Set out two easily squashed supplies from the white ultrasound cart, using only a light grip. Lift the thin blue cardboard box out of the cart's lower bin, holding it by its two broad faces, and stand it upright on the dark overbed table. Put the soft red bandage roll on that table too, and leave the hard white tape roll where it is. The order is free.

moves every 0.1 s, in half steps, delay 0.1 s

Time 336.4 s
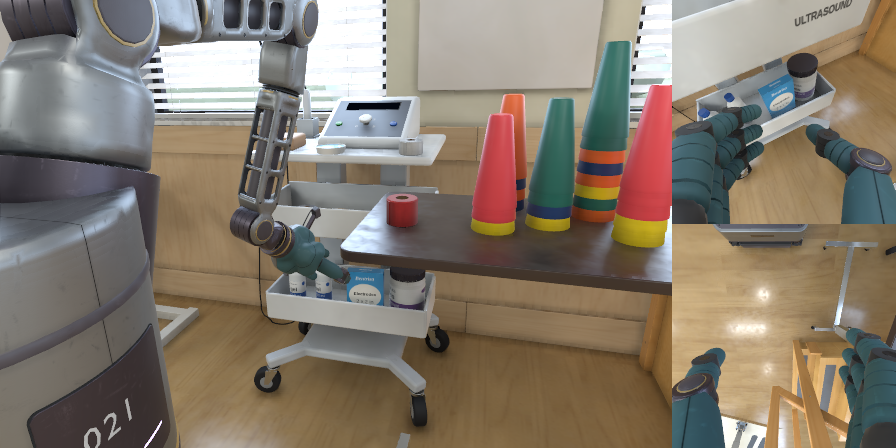C519 R590549326499600500530501595202t500381732i537616735m500616735r463616735e491412309 L489638553547562563573514433075t500553732i537450735m500450734r463450735e473476506

L511544560525510489500
L512564581533514484500
L516560585533514484500
L514550579531514486500
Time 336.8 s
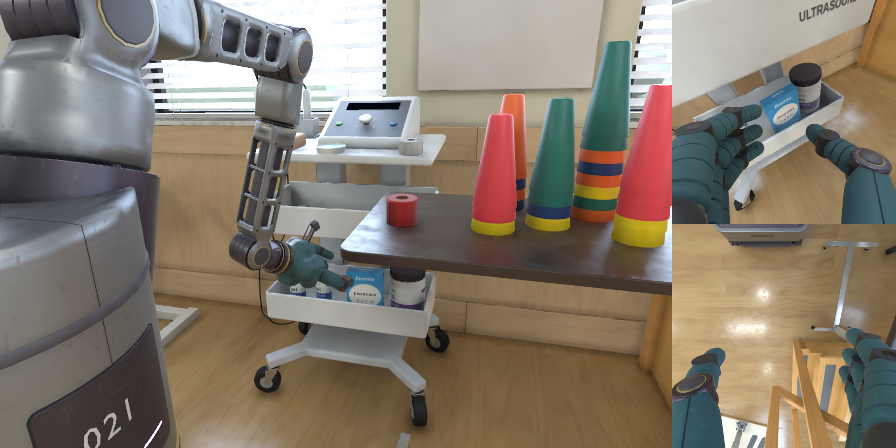C519 R590549326499600500530501595202t500381732i537616735m500616735r463616735e491412309 L492647565556547568569519430075t500553732i537450735m500450734r463450735e469493507

L515538567527514489500
L508520540
L501504516
L498494500502498502500
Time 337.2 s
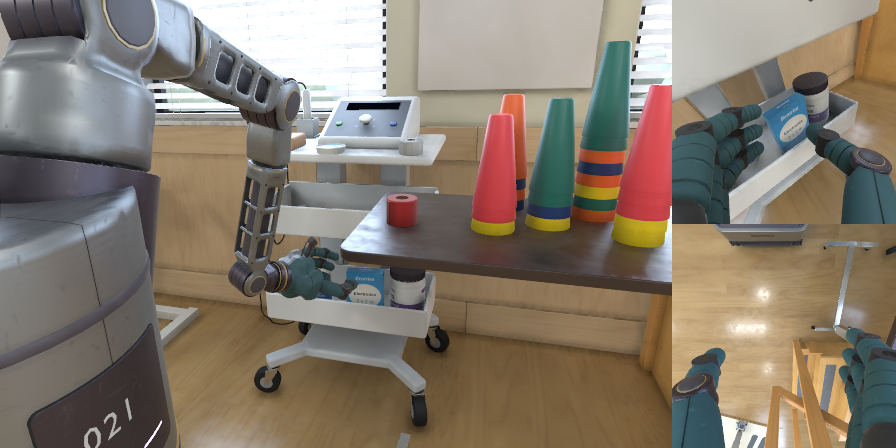C519 R590549326499600500530501595202t500381732i537616735m500616735r463616735e491412309 L496654577565532569564525428075t500553732i537450735m500450734r463450735e461516506

hold
hold
L507506524506504498500
L514514547512510495500
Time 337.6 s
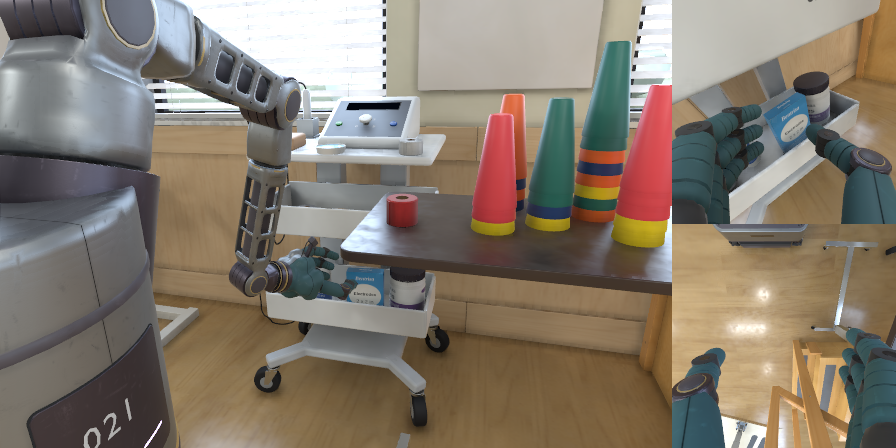C519 R590549326499600500530501595202t500381732i537616735m500616735r463616735e491413309 L496653577564532569564527428075t500553732i537450735m500450734r463450735e462516506

L517518561516514497500
L519512557516514499500
L523504553512514501500
L524504549508514504500
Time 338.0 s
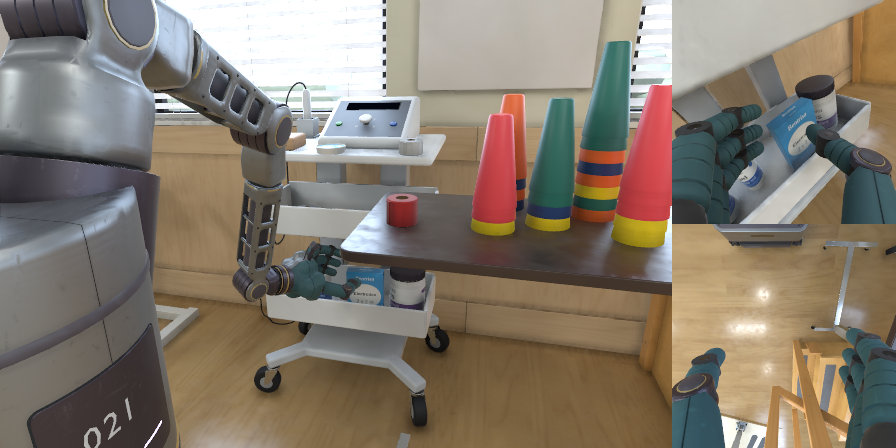C519 R590549326499600500530501595202t500381732i537616735m500616735r463616735e491412309 L500657589572523565557533425075t500553732i537450735m500450734r463450735e456528503

L526504543506514508500
L530508535504514510500
L531512526501514510500
L533518516495512510500
